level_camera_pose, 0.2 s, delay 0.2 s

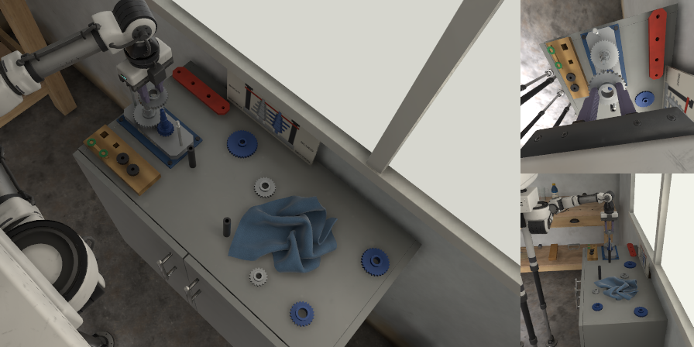R -181 895 634, 1 100 0, 67 0 74, 31. Base. Camera 1081, 7 90 44, 100 -7 0
R455724408501600500567500574031 B500500500

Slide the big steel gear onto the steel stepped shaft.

R447727415500600501567499574000
